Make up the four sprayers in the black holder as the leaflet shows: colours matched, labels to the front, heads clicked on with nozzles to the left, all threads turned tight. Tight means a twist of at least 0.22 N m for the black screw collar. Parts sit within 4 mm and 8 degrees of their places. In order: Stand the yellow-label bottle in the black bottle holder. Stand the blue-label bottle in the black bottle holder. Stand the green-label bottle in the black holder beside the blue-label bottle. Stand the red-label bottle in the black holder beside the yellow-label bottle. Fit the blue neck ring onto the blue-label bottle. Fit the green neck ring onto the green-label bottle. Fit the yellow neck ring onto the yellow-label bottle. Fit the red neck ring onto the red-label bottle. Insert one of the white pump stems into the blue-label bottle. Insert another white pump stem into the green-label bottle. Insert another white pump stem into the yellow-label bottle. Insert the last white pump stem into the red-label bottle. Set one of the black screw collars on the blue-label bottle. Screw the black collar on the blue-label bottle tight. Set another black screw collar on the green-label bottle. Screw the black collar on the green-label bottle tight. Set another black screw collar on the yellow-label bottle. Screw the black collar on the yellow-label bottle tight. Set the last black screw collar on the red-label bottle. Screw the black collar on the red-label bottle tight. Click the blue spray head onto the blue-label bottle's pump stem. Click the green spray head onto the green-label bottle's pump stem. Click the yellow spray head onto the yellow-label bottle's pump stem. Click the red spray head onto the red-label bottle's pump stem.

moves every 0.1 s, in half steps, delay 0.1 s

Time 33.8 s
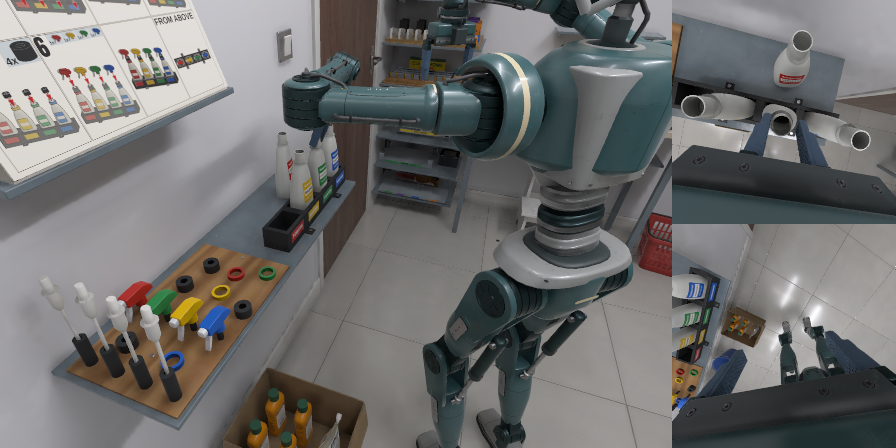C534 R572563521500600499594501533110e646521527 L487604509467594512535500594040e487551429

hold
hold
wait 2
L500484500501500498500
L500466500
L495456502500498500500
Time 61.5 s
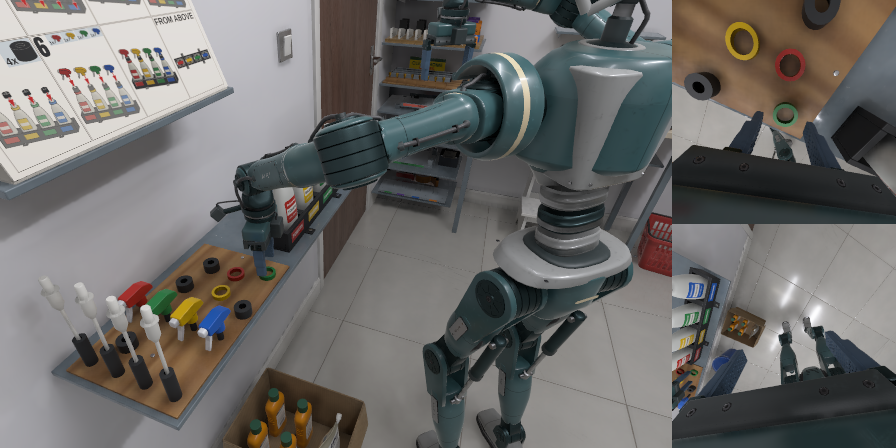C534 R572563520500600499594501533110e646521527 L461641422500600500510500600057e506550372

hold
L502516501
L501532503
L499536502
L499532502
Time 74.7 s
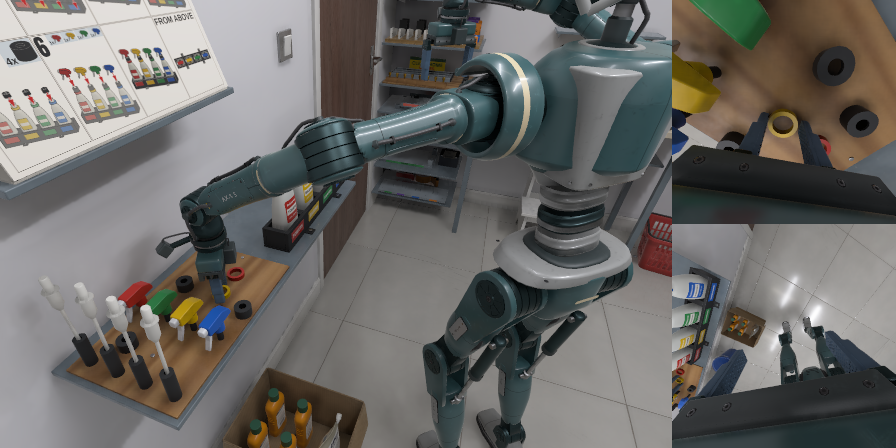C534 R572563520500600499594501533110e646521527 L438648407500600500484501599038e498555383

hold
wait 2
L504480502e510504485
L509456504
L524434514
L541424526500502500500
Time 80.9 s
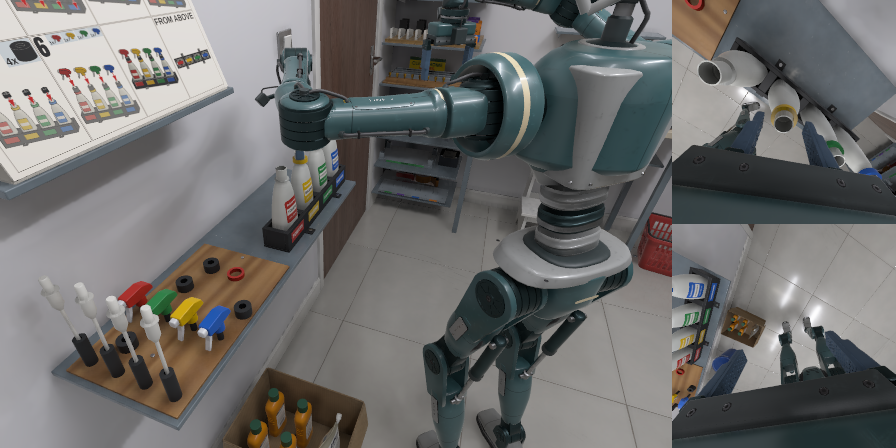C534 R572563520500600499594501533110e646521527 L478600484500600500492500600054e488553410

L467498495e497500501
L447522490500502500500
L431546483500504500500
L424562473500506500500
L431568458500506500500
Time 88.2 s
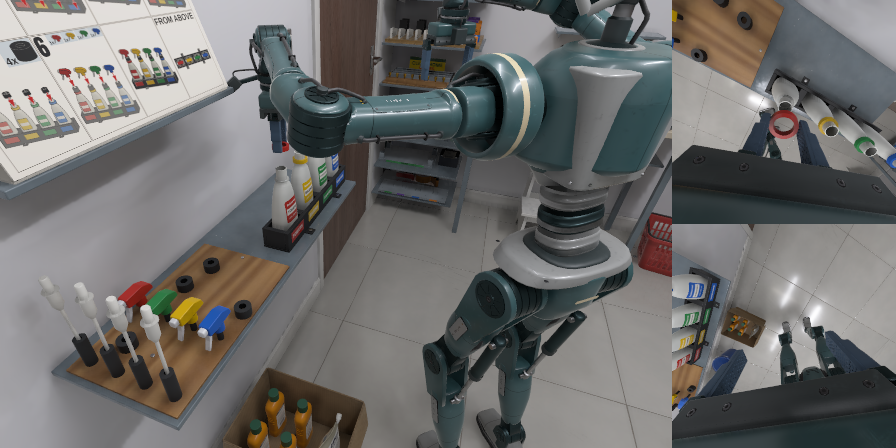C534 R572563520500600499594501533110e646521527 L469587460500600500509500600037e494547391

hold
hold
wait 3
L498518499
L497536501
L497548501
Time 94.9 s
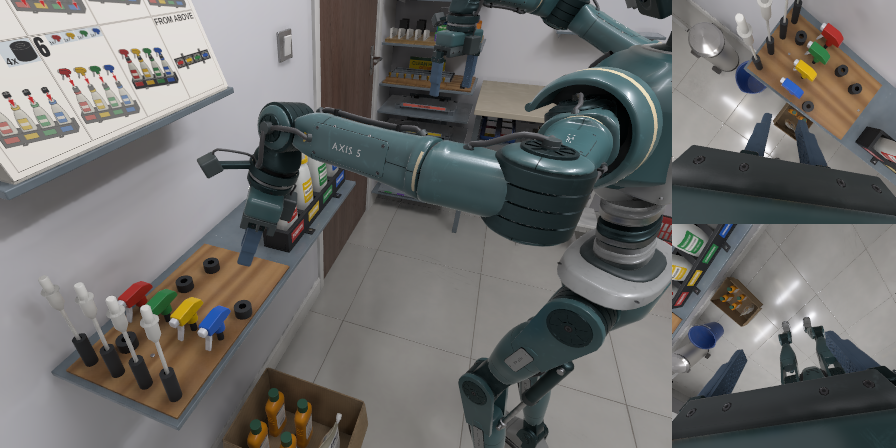C534 R569563490500600499579501562110e637521520 L463593371461592498494500600034e548543333

L429500426499516535500
L426500427500516533500
L426504427502514532500
L431508436502512528500
L443512457503508521500
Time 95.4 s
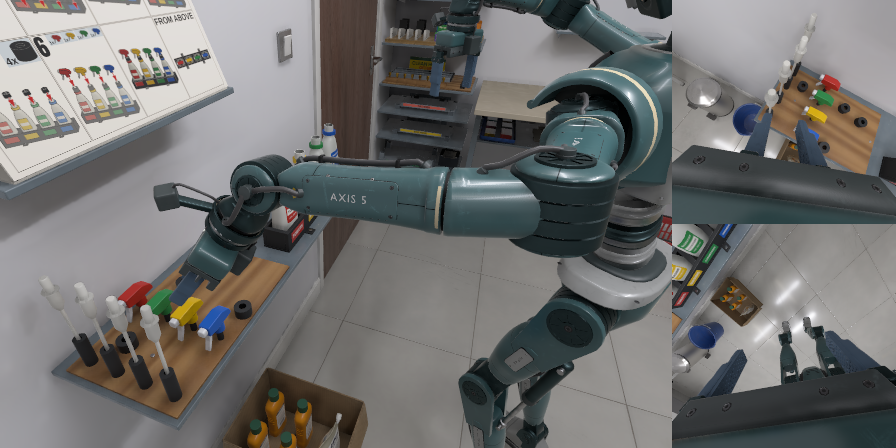C534 R569563490500600499579501562110e637521520 L444594351436577505507500600034e552544330

L458514480502506514500
L476510495
L491504500
hold
L500502500
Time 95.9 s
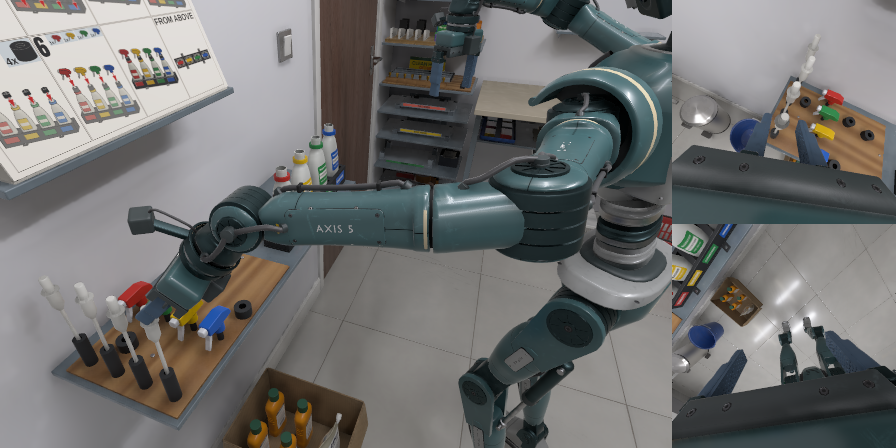C534 R569563490500600499579501562110e637521520 L437596347430571508511500599034e549547332

hold
hold
hold
L493508501499500502500
L483518503
L479522503
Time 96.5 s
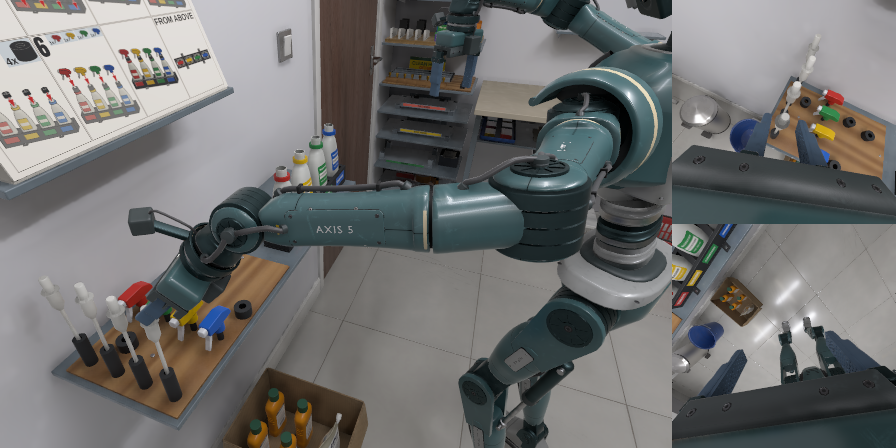C534 R569563490500600499579501562110e637521520 L436597347430571507510500599034e548547332

L480520504
L488512501
hold
hold
L500500500500500500473
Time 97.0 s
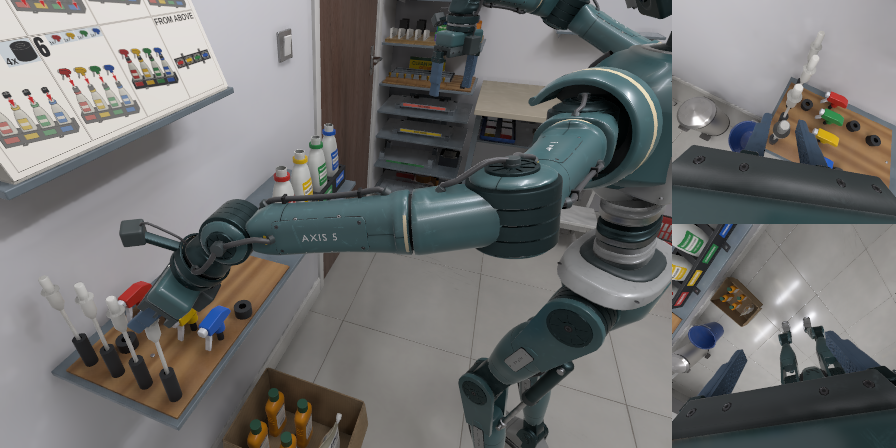C534 R569563490500600499579501562110e637521520 L432601347430571507510500599034e545548335

hold
hold
hold
hold
hold
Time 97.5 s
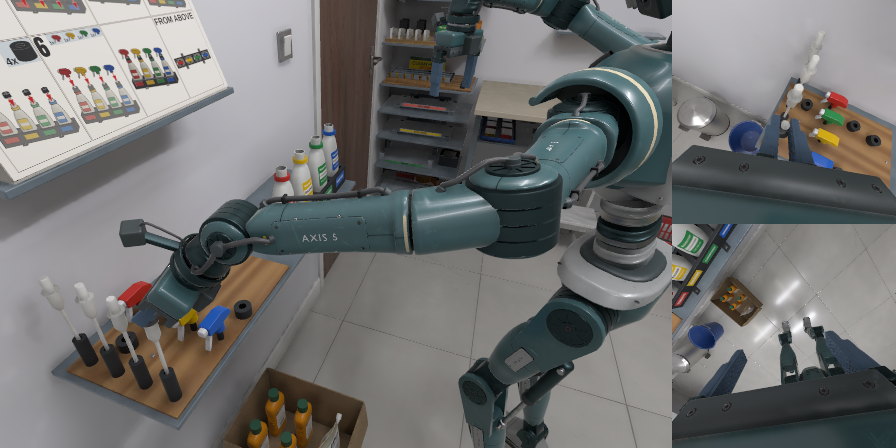C534 R569563490500600499579501562110e637521520 L432601347430571507510500599012e545548335

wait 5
L499500502
hold
hold
L500476500
L500450500
L502430501
L500424500
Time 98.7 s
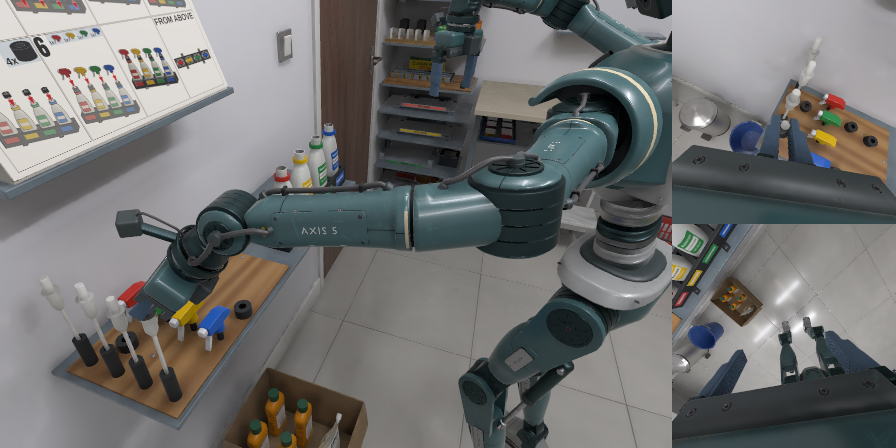C534 R569563490500600499579501562110e637521520 L432596347430571507510500599012e545548334

L500432500
L502444505e505502498
L512454530499502502500e507502494
L522458557499506502500
L532460582500510500500
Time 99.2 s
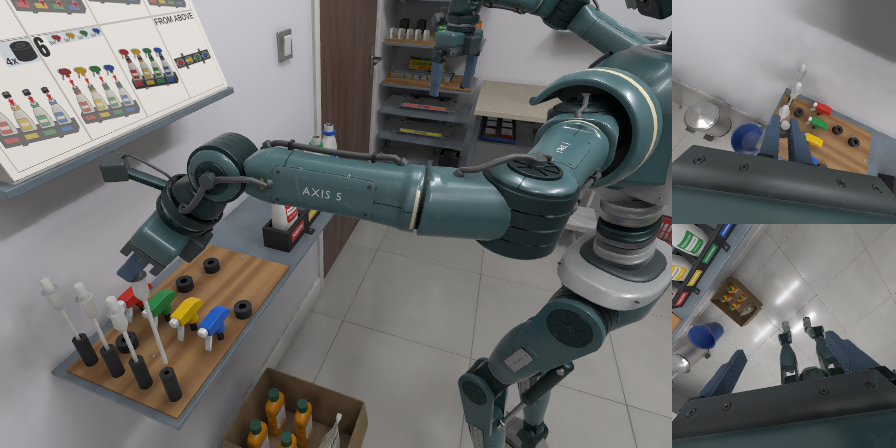C534 R569563490500600499579500562110e637521520 L434580350429570508511500599012e546547333

L539462596500510500500
L540464603500512500500
L541466606500512500500
L540466607503514499500
L540466607503514499500
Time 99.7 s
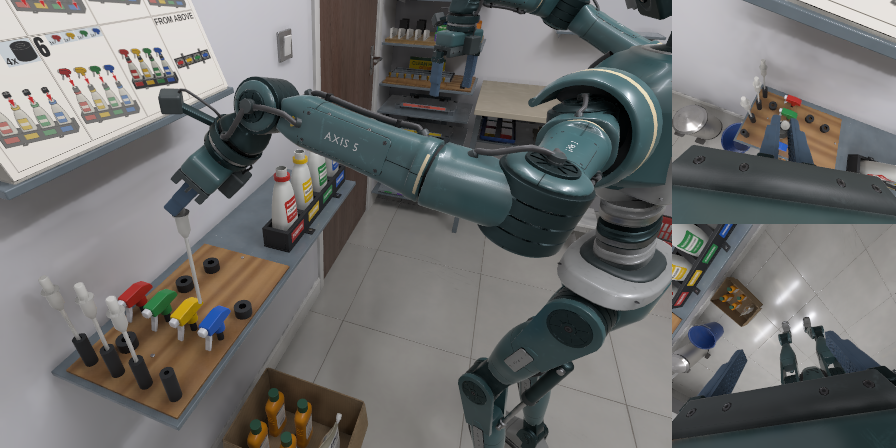C534 R569563490500600499579500562110e637521520 L444570375430570514521501598012e548545333

L541466606500514500500
L540468607500514500500
L540468607500514500500
L539470609500514500500
L539470609500514500500
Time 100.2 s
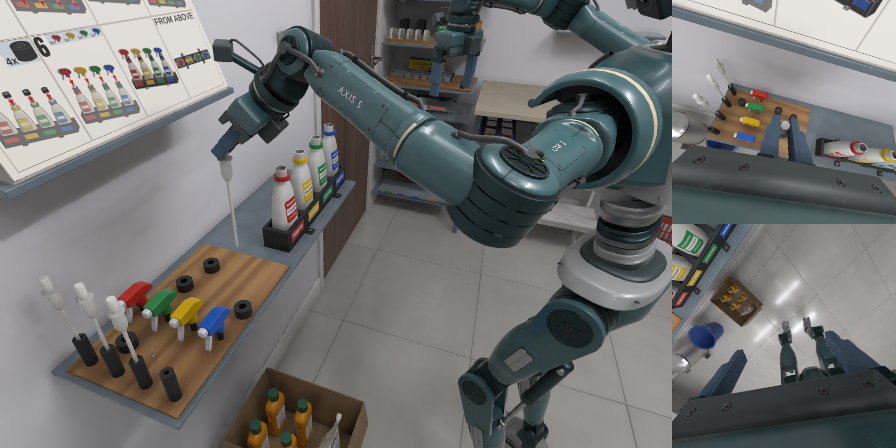C534 R569563490500600499579500562110e637521520 L455561403433570523533500595012e541546338

L539470609500516500500
L537472608500516500500
L536474610500514500500
L538476611502514501500e455510576
Re500498500 L537476613502516501500e456502579
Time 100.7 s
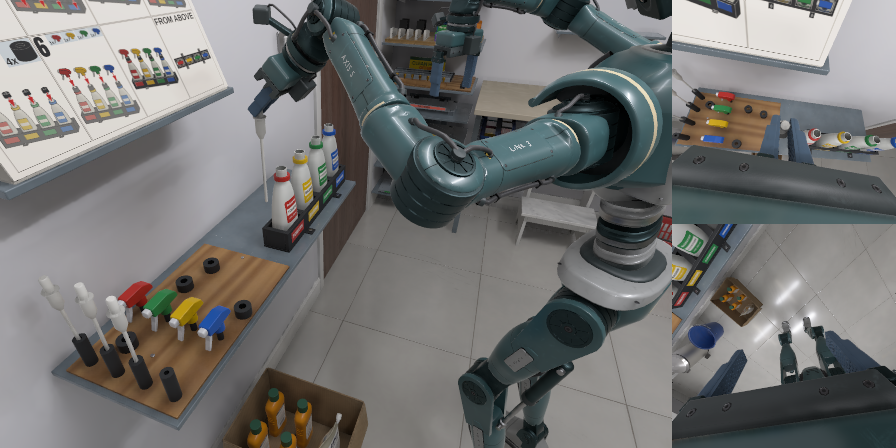C534 R569563489500600499579500562110e637521520 L466553434437571533546500589012e526551358

L536478610500516500500
L535480612500516500500
L534482614502514501500
L533484613502514501500
L533486613499514502500
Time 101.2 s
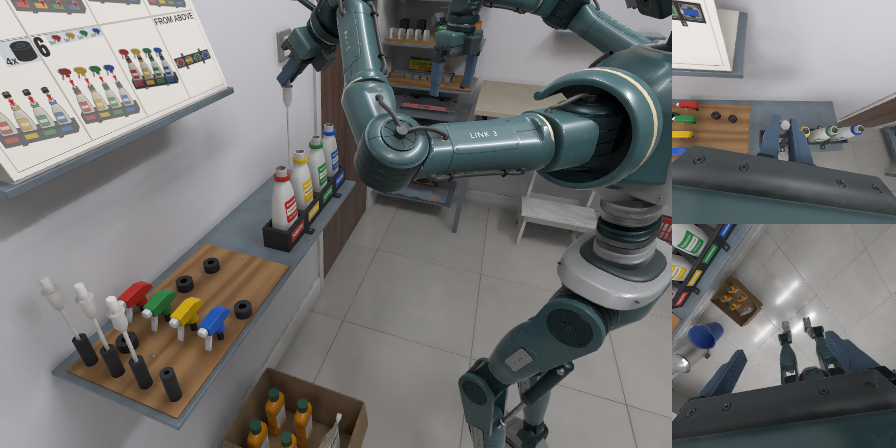C534 R569563490500600499579500562110e637521520 L475549460442571541557499582012e518551376

L533490613499514502500
Re500500500 L532494615500514500500e496486591
L530494614502514501500
L530496614502514501500
L529500616502514501500
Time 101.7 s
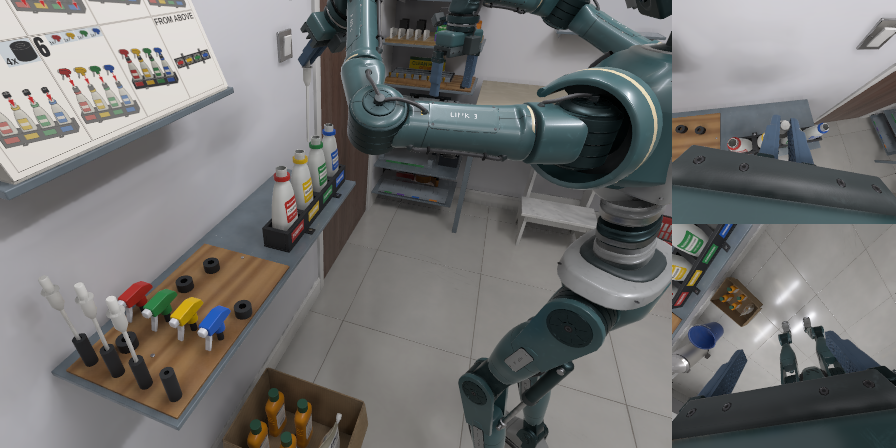C534 R569563490500600499579500562110e637521520 L484547490448571547567500575012e516548401

L529502616500514500500
L528502613500512500500
L527502610502512501500
L525506605501510503500
L520506585501508503500
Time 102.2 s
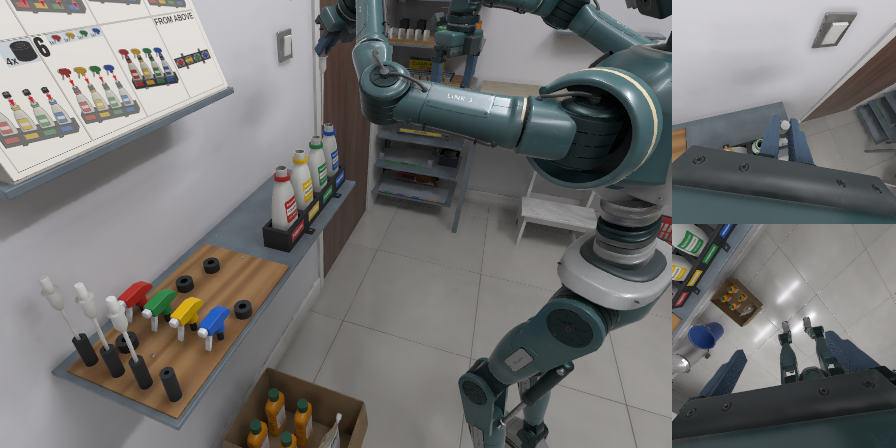C534 R569563490500600499579500562110e637521520 L492547523454571554576499566012e525545431

L515504558502506501500
L504500529
L500500509
L499500502
hold
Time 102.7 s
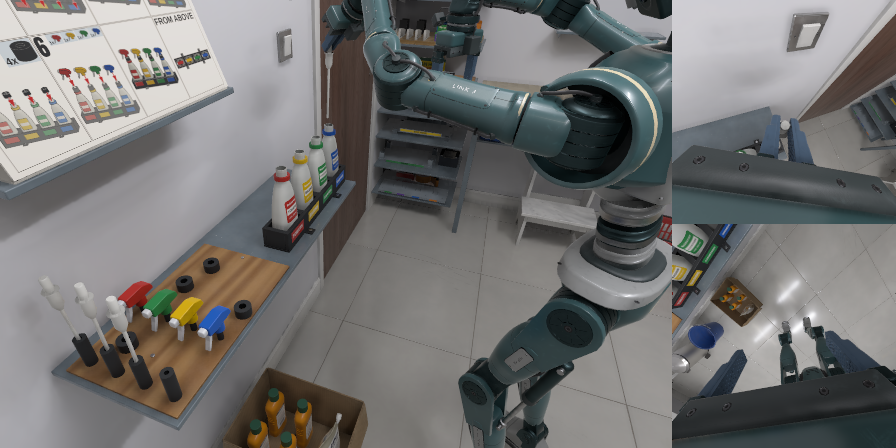C534 R569563490500600499579501562110e637521520 L495548534456570556578499563012e529544437

hold
hold
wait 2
L505520498498500499500e494502493
L508544497496500500500
L505566498
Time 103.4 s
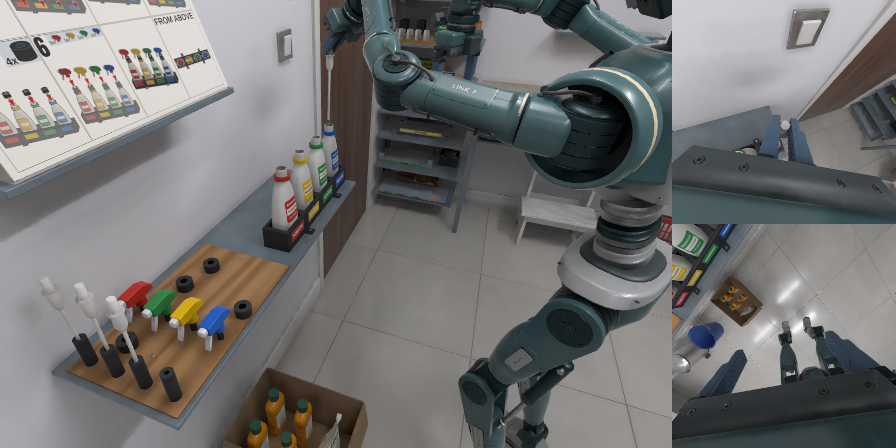C534 R569563490500600499579501562110e637521520 L496551534456571555578500563012e529544437

L500578500
L499584502
L500582500
L500576500
L500568500
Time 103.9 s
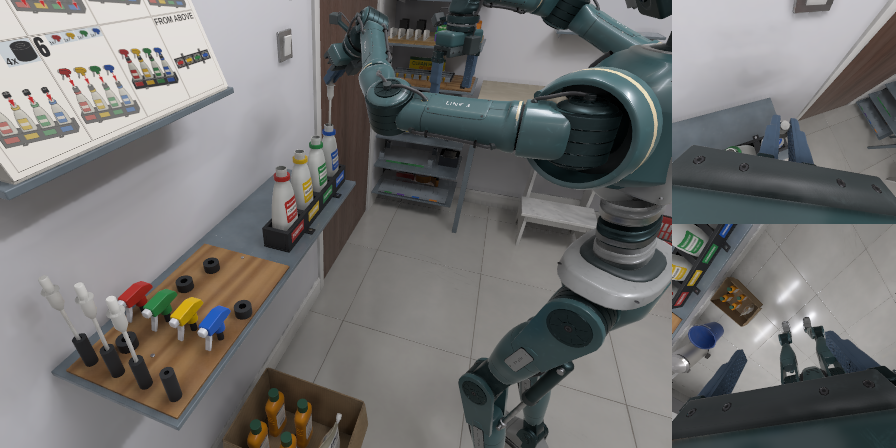C534 R569563490500600499579501562110e637521520 L496571533455571554578501563012e526554433

L500550500
L500532500
L500516500
hold
hold
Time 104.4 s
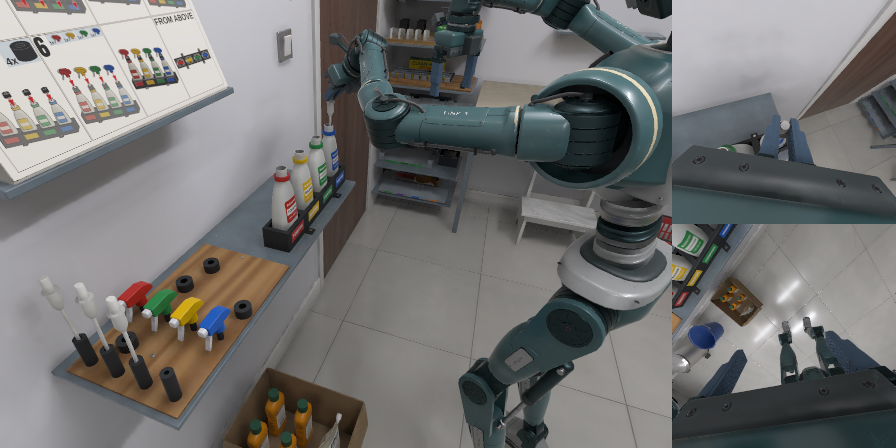C534 R569563490500600499579501562110e637521520 L496581533455571554577501563012e526561431

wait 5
L500498500
hold
hold
hold
L498516499
L496534500
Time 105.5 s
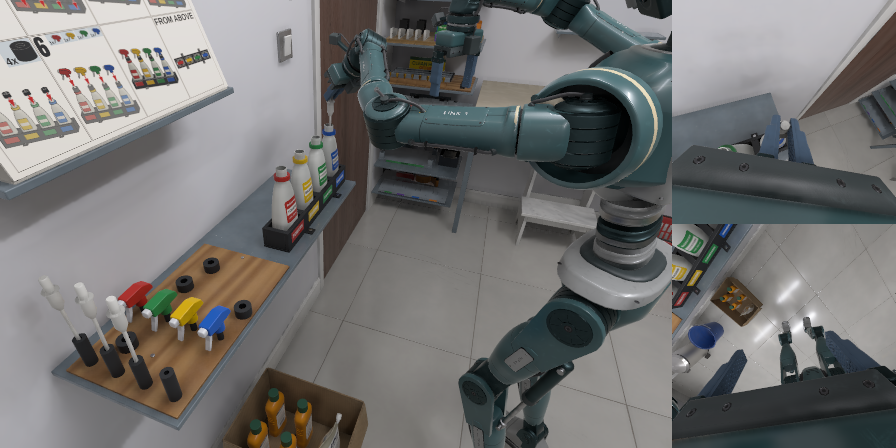C534 R569563490500600499579501562110e637521520 L496581533455571554577501563012e526561431

L494548499e498516490
L496552500
L498550499
L500546500
L500534500
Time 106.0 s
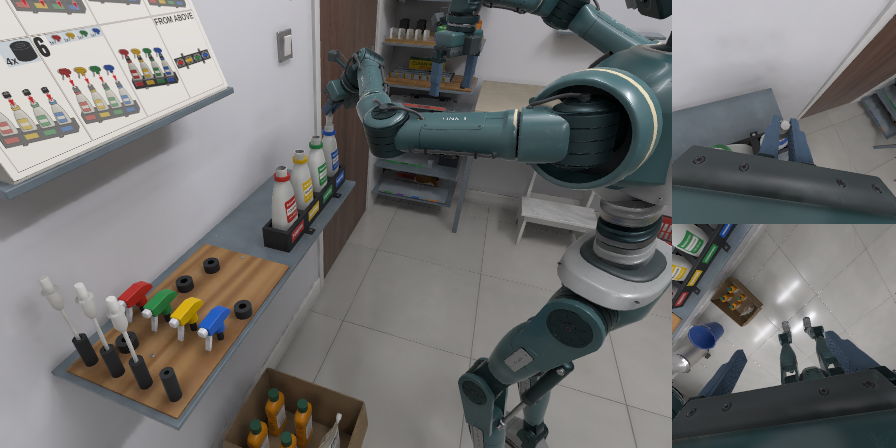C534 R569563490500600499579501562110e637521520 L495592533455571554577501563012e526565430

L500522500
L500512500
hold
hold
L500500500500500500522
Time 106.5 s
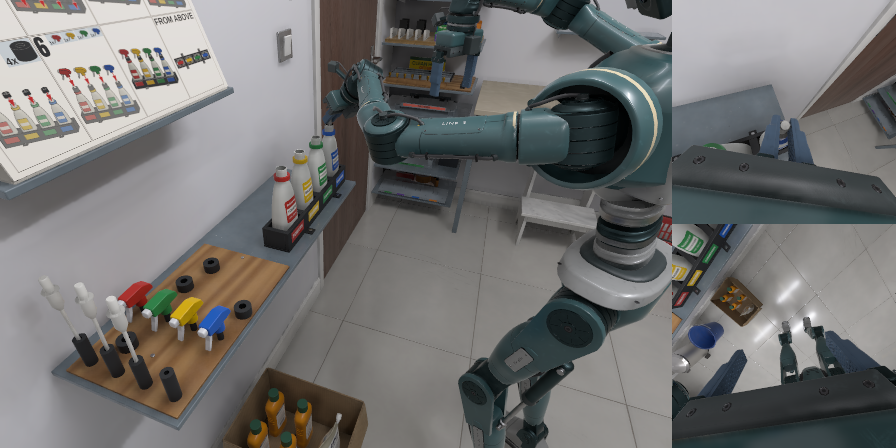C534 R569563490500600499579501562110e637521520 L495597533455571554577501563012e526568429

hold
hold
hold
hold
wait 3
L510486489
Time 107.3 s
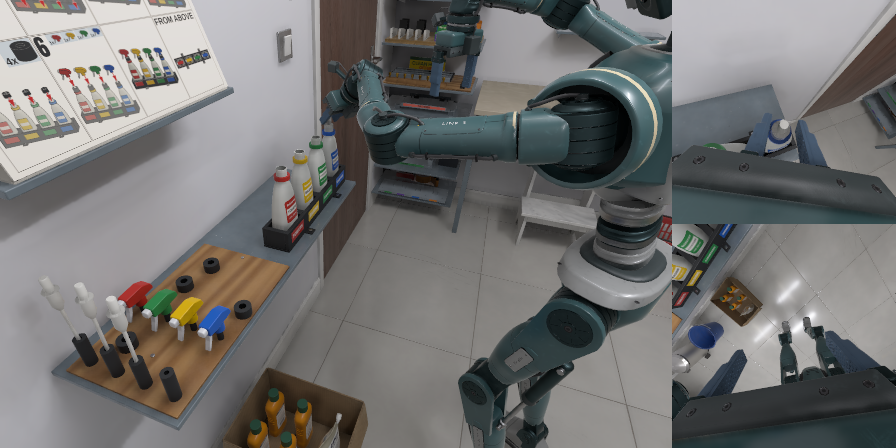C534 R569563490500600499579501562110e637521520 L495597533455571554577501563034e526568429

L516472472
L508468446501496498500
L496476425501492498500
L480486406500490500500
L470490395500490500500e475494408
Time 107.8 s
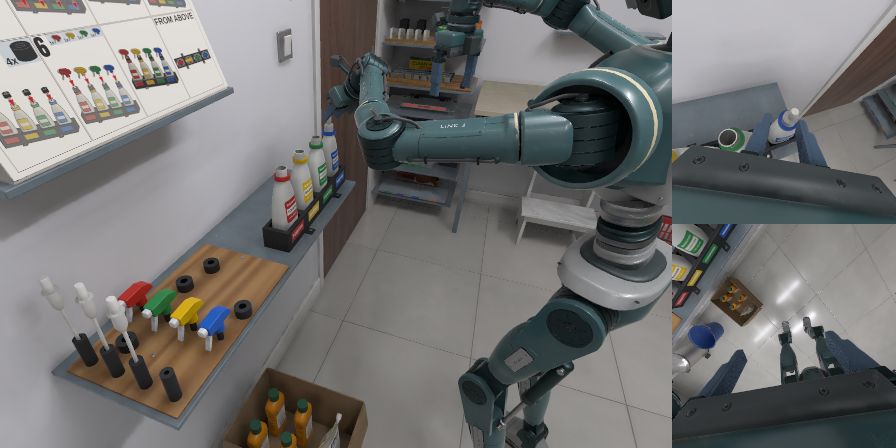C534 R569563490500600499579501562110e637521520 L496592523454571553576500565034e522567420

L464496390500488500500e480492402
L460500388498486499500e487494401
L457502391499486497500e494492402
L457502391501486498500
L459502392500486500500
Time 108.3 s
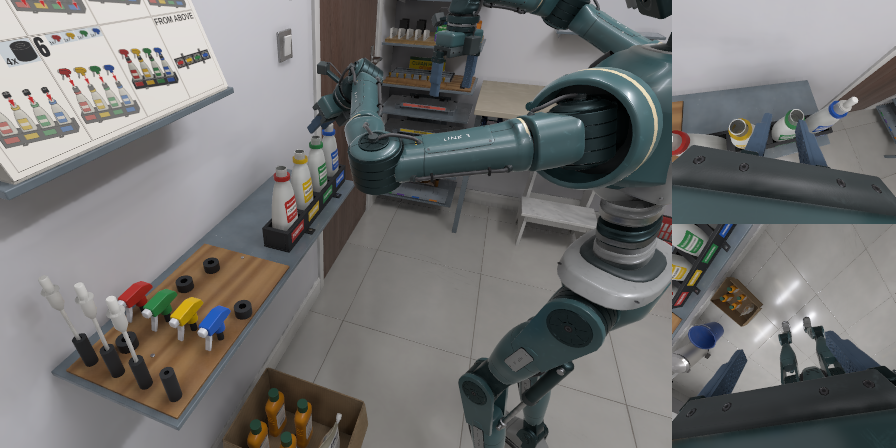C534 R569564490500600499579501562110e637521520 L487590495449571548568500573034e517566395

L459502392498486499500
L456500393498486499500
L457502391500486500500
L457504391500486500500
L457502391500486500500
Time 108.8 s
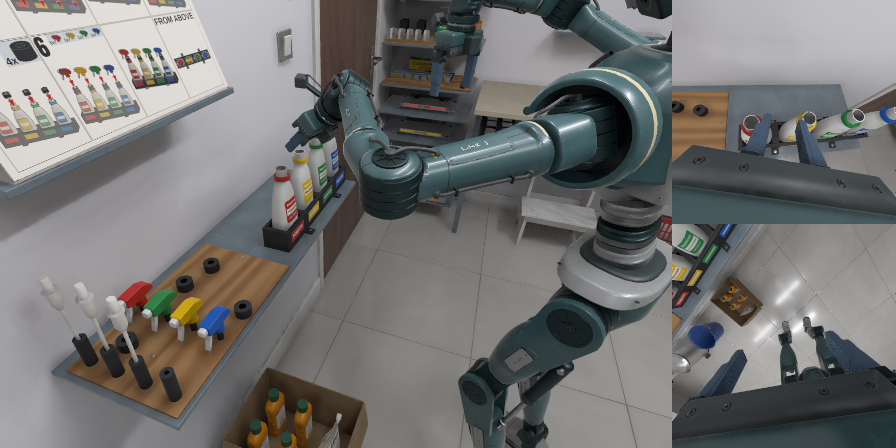C534 R569563490500600499579501562110e637521520 L475590467443571541559500581034e520561371

L456502393500486500500
L456504393500484500500
L454504392501484498500
L456504393501484498500
L456504393498484499500
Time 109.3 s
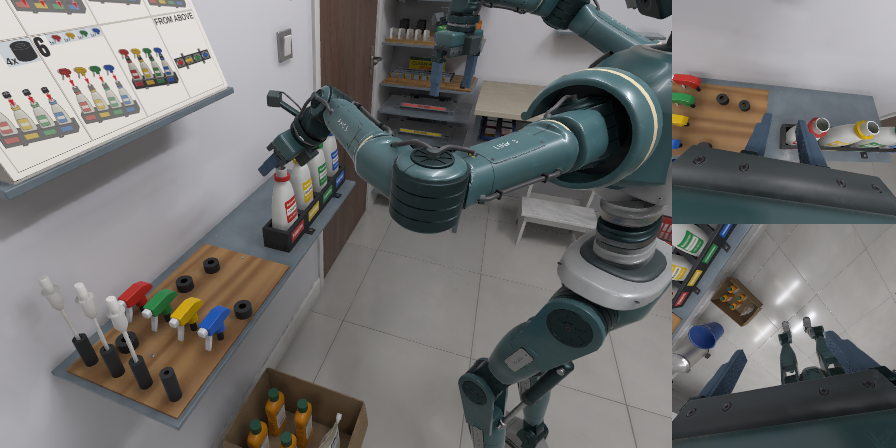C534 R569563490500600499579501562110e637521520 L463591439438571534547499588034e529553352

L456504393498486499500
L454506392500486500500
L455506390500484500500e531482468
L456506393500484500500
L456504393500486500500
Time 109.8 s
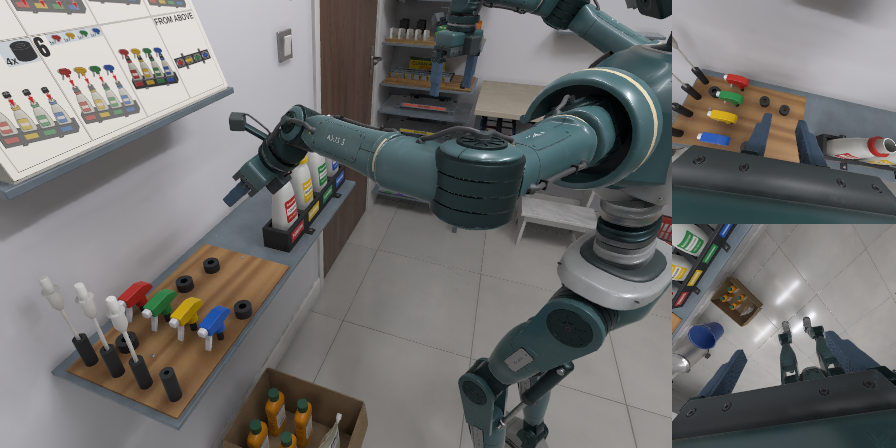C534 R569563490500600499579501562110e637521520 L451592411434571525535500594034e538545341

L456506393500486500500
L456504393500486500500
L455506394500486500500
L455506394500488500500
L453506394500488500500
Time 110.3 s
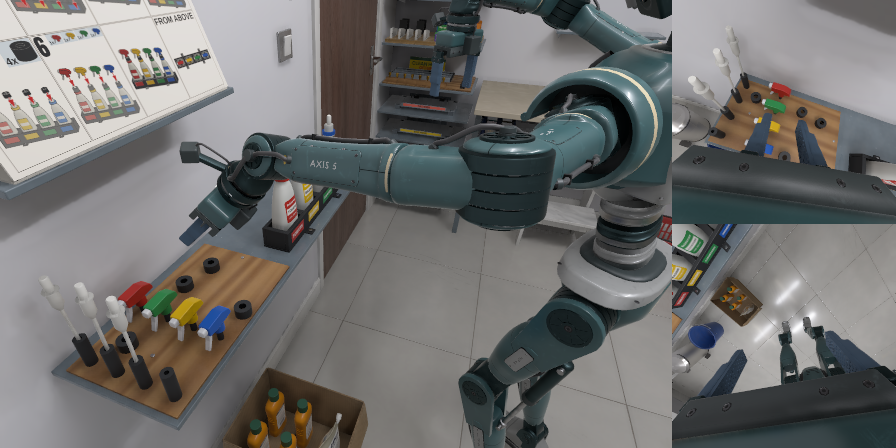C534 R569563490500600499579501562110e637521520 L439593383431571516522499597034e542542338

L455506394500488500500
L455508403500490500500
L456510415498490499500
L462512440
L473516467500496500500
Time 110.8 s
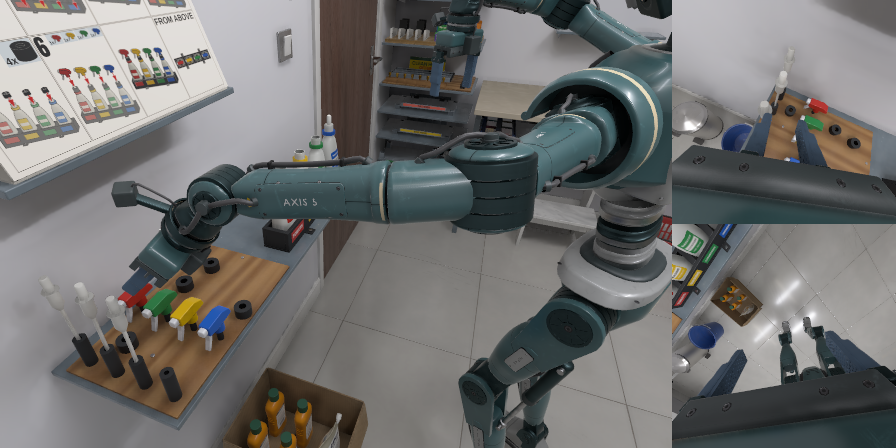C534 R569563490500600499579501562110e637521520 L427594357430571509513499599034e539545340

L485510486
hold
hold
L500500500
hold
hold
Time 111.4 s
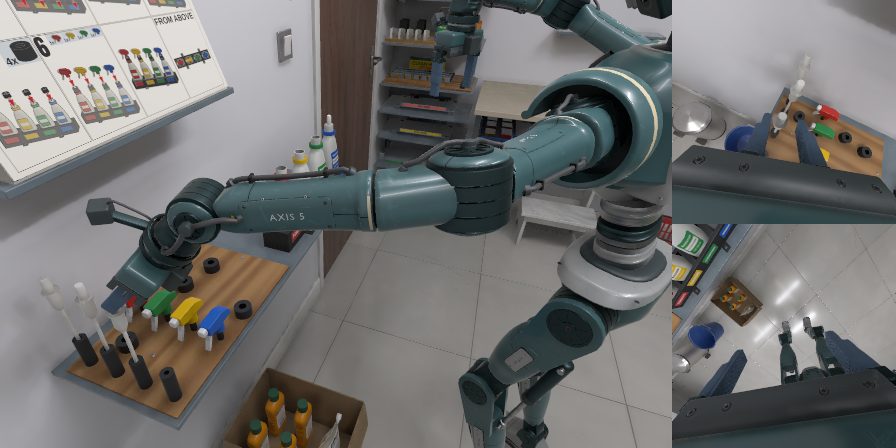C534 R569563490500600499579501562110e637521520 L423596352430571508511499599034e536548343

hold
L492510498
L483518499497498501500
L478522500
L481520502
L488512501
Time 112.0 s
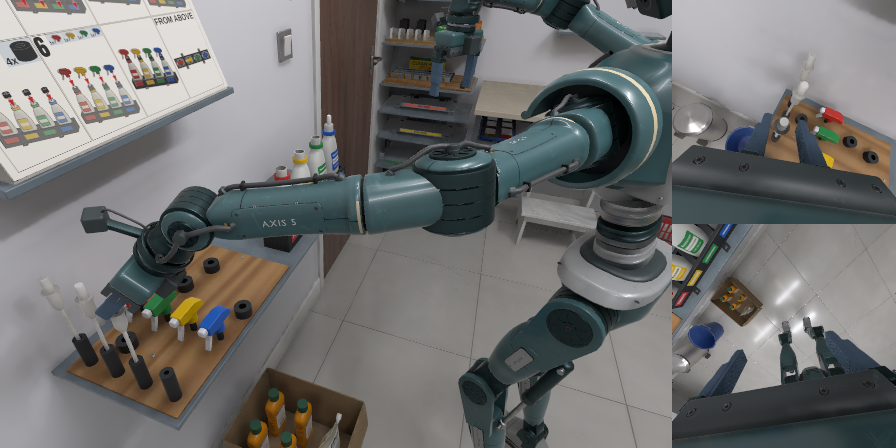C534 R569563490500600499579501562110e637521520 L419601352430571507510500599034e532551347

hold
hold
L501498498500500500473
hold
hold
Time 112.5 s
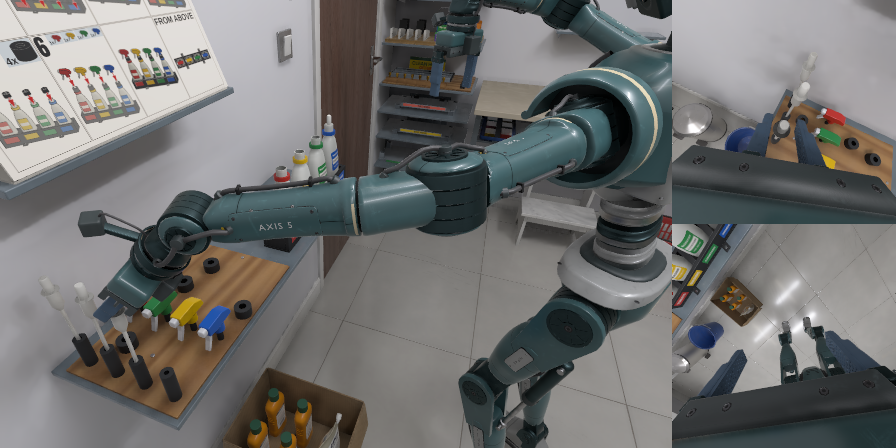C534 R569563490500600499579501562110e637521520 L419601352429571507510501600027e532551348

hold
hold
L500500500
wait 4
L498502499
hold
hold
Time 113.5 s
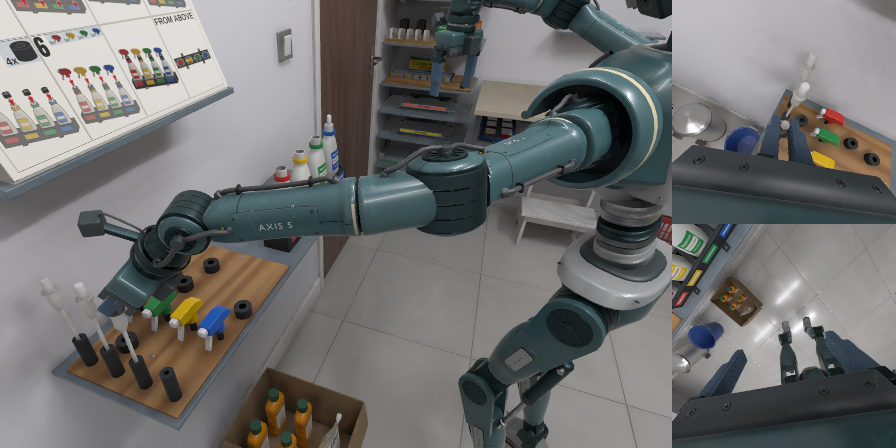C534 R569563490500600499579501562110e637521520 L419601352430571507510500600012e532551348

L499478497
L499454497
L499434497
L499428497
L501432498
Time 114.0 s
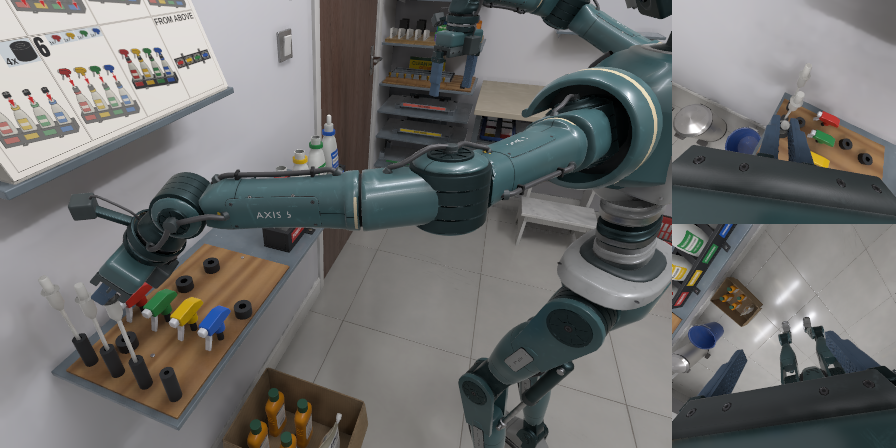C534 R569563490500600499579501562110e637521520 L418593352430571507510500599012e532550347

L500442504
L507452523500502500500
L515458547500504500500
L526460570500508500500
L534460587500510500500
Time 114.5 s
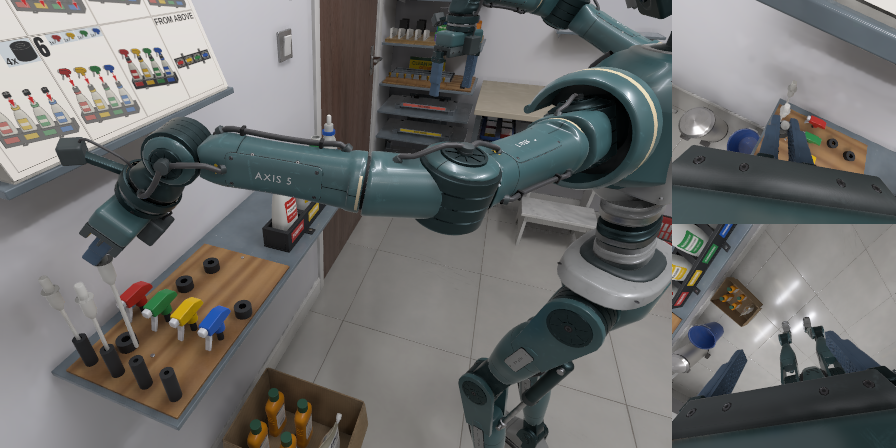C534 R569563490500600499579500562110e637521520 L420578356430571508511500599012e533549346

L537462595500510500500
L537464599500510500500
L537466599500510500500
L536466601500512500500
L537464599500512500500
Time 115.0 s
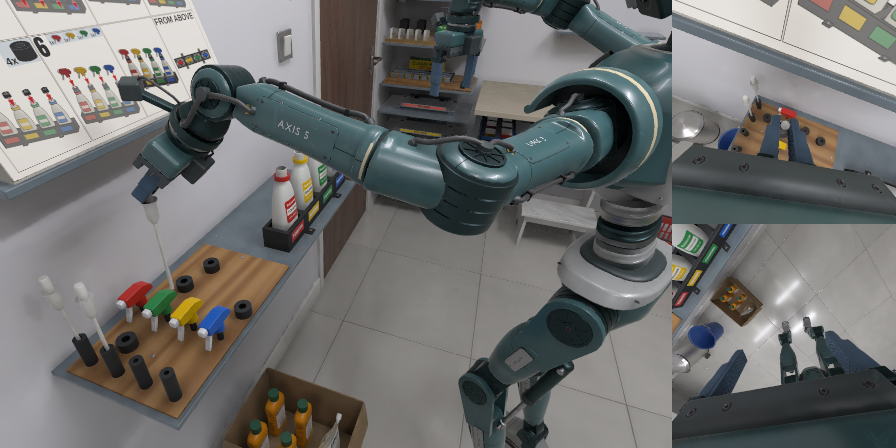C534 R569563490500600499579500562110e637521520 L430568381431571514520501598012e535547344

L537464599500512500500
L536466601500512500500
L538468602500512500500
L538468602500512500500
L539470600500514500500
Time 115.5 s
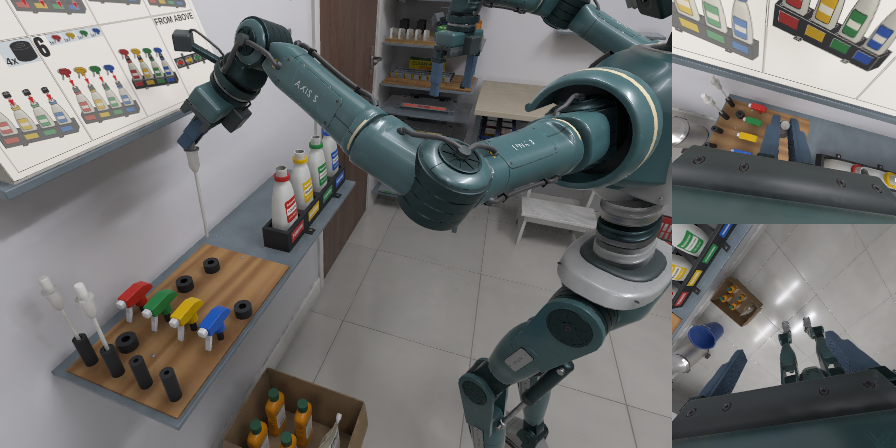C534 R569563490500600499579500562110e637521520 L440560407433571521531501595012e530550350

L540472601500514500500e470506550
Re500496500 L540472601500512500500e470502554
L540474601500512500500e469502561
L540476601498514499500e469504565
L541480604498514499500e473500567
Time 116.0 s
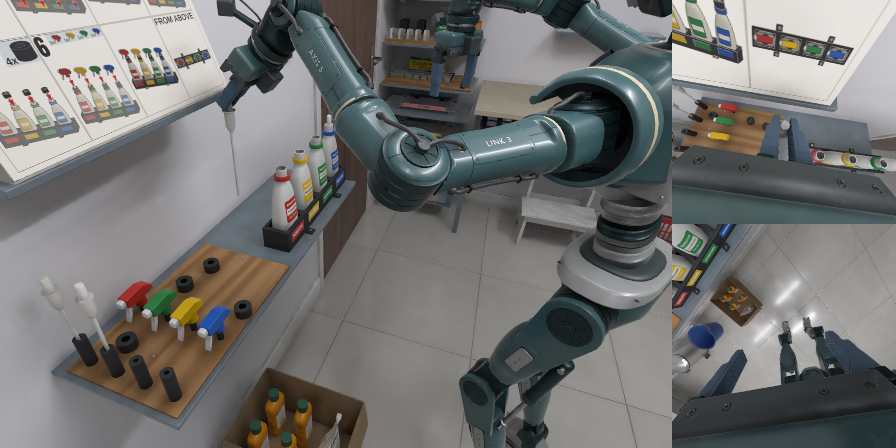C534 R569564490500600499579500562110e637520520 L451552433436571528541501591012e522552364

L542482602500512500500e476498568
L544484603500512500500e481498573
L544486603500512500500e484496575
Re500498500 L544490603500512500500e488492572
L547496602500512500500
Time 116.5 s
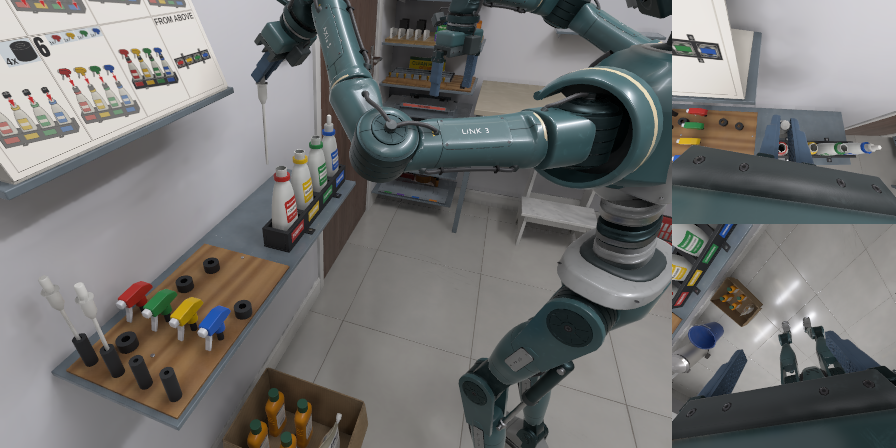C534 R569563490500600499579500562110e637520520 L463548460440572535552501586012e517551383

L547498602502512501500
L547500602501512503500
L547502602499510502500
L547502602500510500500
L546504599500510500500
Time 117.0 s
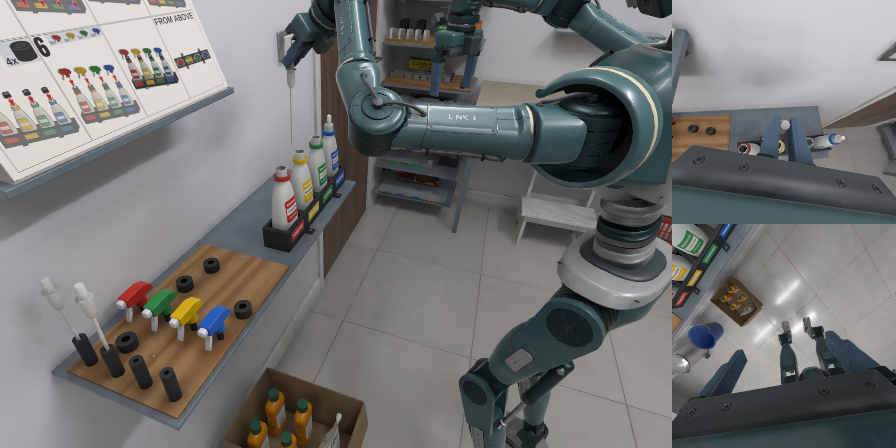C534 R569563490500600499579500562110e637520520 L475547487443571541560502580012e516550403

L543508591500510500500e515492567
L534506572e514488551
L523504549502504501500e510490536
L512502526e506496520
L505502509500502500500e503504508
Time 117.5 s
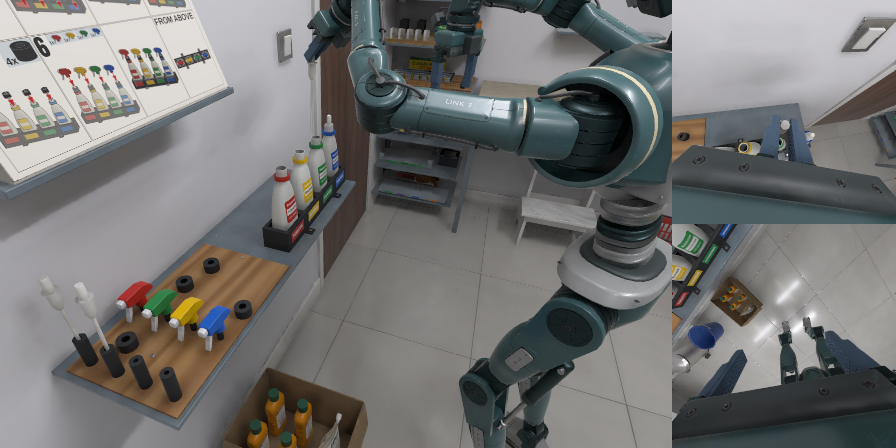C534 R569563490500600499579501562110e637520520 L485549508446572545565502576012e520548419

Le501502503
hold
hold
hold
L504520502
L505542503501500498500
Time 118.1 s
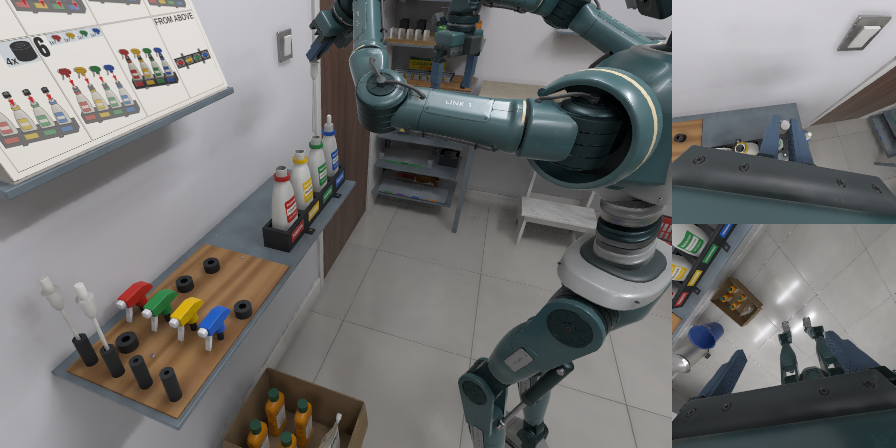C534 R569563490500600499579501562110e637520520 L486549509447572545566502575012e520548420

L505564504
L501576503
L500584500
L498582499
L500576500
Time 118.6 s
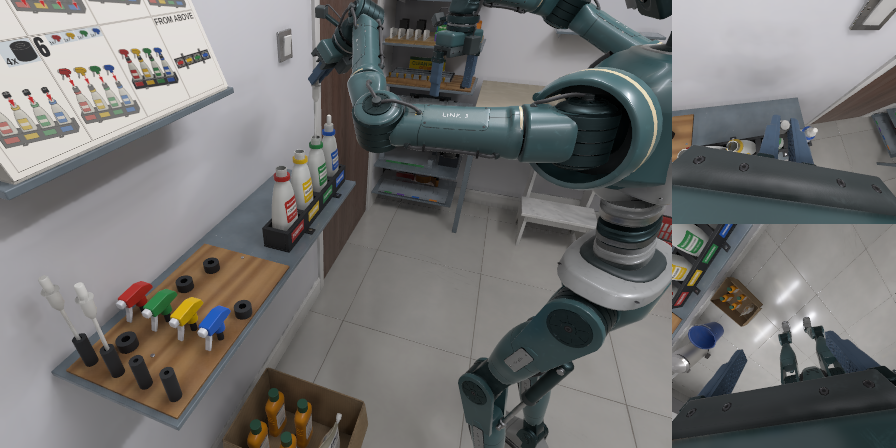C534 R569563490500600499579501562110e637520520 L487565509447572545566501575012e519557417

L500568500e499526479
L500550500
L500532500
L502516501
L500506500
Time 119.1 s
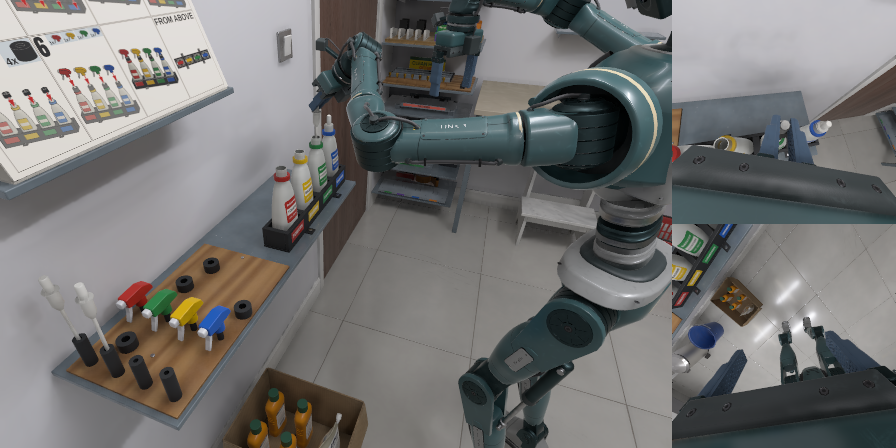C534 R569563490500600499579501562110e637520520 L487581509447572545566501575012e519564413

hold
hold
hold
L499524497
L497548496503500499500
L496564498
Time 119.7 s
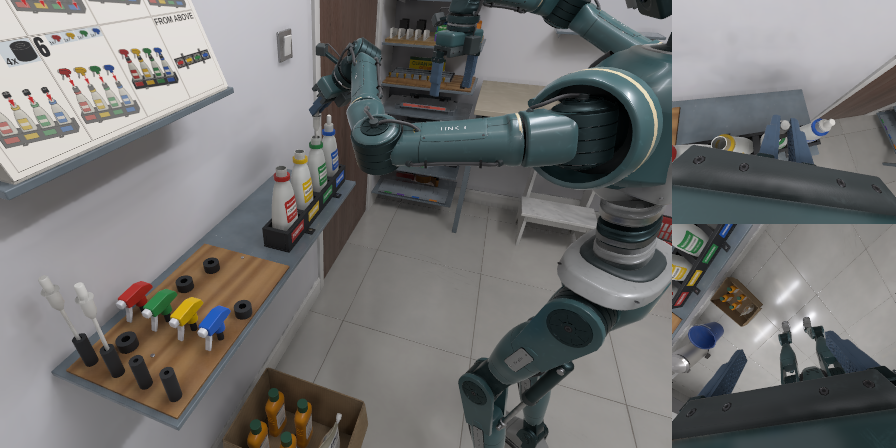C534 R569563490500600499579501562110e637520520 L487586509447572545566500575012e519566412

L497562501
L500552500
L500534500
L500516500
L500506500
